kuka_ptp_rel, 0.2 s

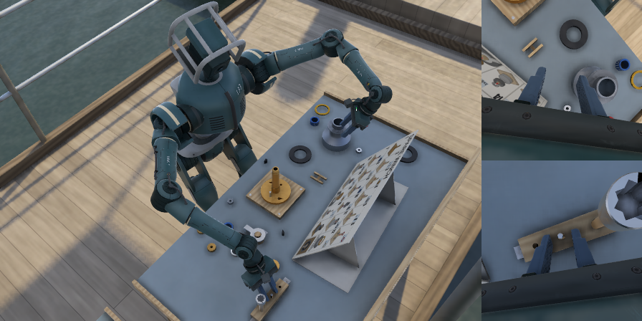R joints 97 40 -121 67 -92 42 35, 668 -324 40, 50 -1 -87, -1 -100 1, 30. L joints 122 48 -127 76 -41 98 -117, 454 293 207, -37 -33 -87, -68 74 1, 48. Torso joints 371. Base. Camera 1083 -711 1458, -50 39 -78, 67 74 -7

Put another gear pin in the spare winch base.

R: PTP_REL {A1 -0.18, A2 -0.16, A3 0.09, A4 -0.42, A5 0.21, A6 -0.03, A7 -0.32}
L: PTP_REL {A1 -0.05, A2 -0.04, A3 0.00, A4 -0.08, A5 0.01, A6 0.02, A7 -0.04}
